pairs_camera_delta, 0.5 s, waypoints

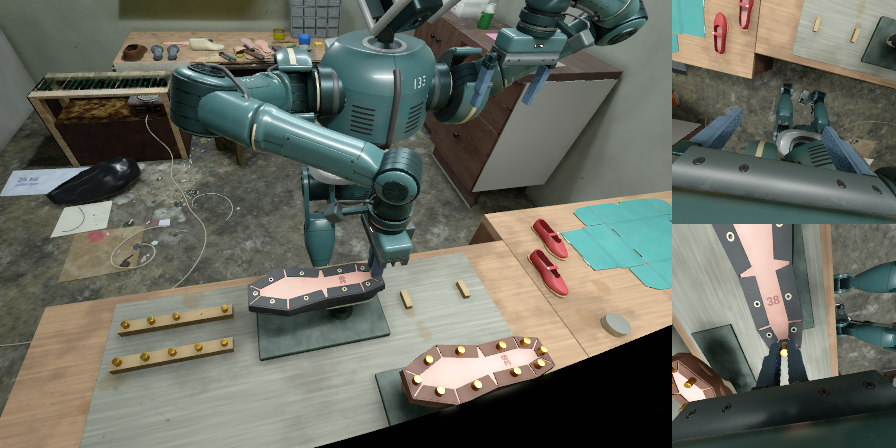R 73 77 589, -6 68 73, -22 -72 66, 10. L 337 -253 646, -7 68 73, -97 12 -20, 110. Base. Camera 1541, 7 -68 -73

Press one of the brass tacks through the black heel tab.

R: position x=-1 y=+8 z=+9 grip=-10 | L: position x=+0 y=+0 z=+0 | base forward=+0 left=+0 turn_left=+0.0
